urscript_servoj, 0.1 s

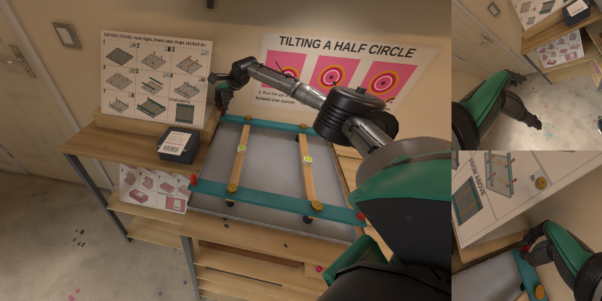R joints 81 49 -74 54 72 -53 11, 680 -420 103, 0 0 -100, 100 -8 0, 11, tips 14 33 124, 23 57 125, 6 60 124, -10 43 56, -22 42 51. L joints 57 105 -44 130 98 -54 9, 398 323 218, 0 -1 -100, -93 37 0, 96, tips 15 12 123, 21 -106 124, 4 -106 125, -13 -107 122, -28 -104 102. Torso joints 281. Base. Head -33 38. Camera 110 -47 492, 61 -43 -67, -54 -84 5
servoj([1.4130, 0.8494, -1.2835, 0.9473, 1.2620, -0.9215, 0.1945]) # right
rq_move(227) # right
set_thumb([0.014, 0.033, 0.124]) # right
set_index([0.023, 0.057, 0.125]) # right
set_middle([0.006, 0.060, 0.124]) # right
set_ring([-0.010, 0.043, 0.056]) # right
set_little([-0.022, 0.042, 0.051]) # right
servoj([0.9925, 1.8274, -0.7704, 2.2607, 1.7063, -0.9448, 0.1529]) # left
rq_move(0) # left
set_thumb([0.015, 0.012, 0.123]) # left
set_index([0.021, -0.106, 0.124]) # left
set_middle([0.004, -0.106, 0.125]) # left
set_ring([-0.013, -0.107, 0.122]) # left
set_little([-0.028, -0.104, 0.102]) # left
set_torso([0.281])
set_base([0.000, 0.000, 0.0000])
set_head([-0.5739, 0.6634])

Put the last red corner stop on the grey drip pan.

servoj([1.4109, 0.8462, -1.2817, 0.9374, 1.2659, -0.9181, 0.1857]) # right
rq_move(255) # right
set_thumb([0.015, 0.040, 0.123]) # right
set_index([0.023, 0.055, 0.124]) # right
set_middle([0.006, 0.056, 0.123]) # right
set_ring([-0.011, 0.042, 0.056]) # right
set_little([-0.021, 0.041, 0.051]) # right
set_base([0.000, 0.000, 0.0005])
